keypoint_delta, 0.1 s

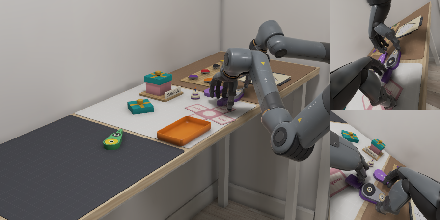R 249 603 1768, -5 100 -2, -78 -2 63, 54, tips 17 12 124, 27 82 125, 6 83 125, -16 83 121. L 194 631 1662, -7 99 10, 20 12 -97, 76, tips 17 -1 123, 28 -92 125, 6 -93 125, -17 -93 121. Camera 659, -1 37 93, 100 2 0

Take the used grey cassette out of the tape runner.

R490513494505499498497499502t500500500i500500500m500500500r500500500 L498518506499494500506507472t500500500i499509501r500500500
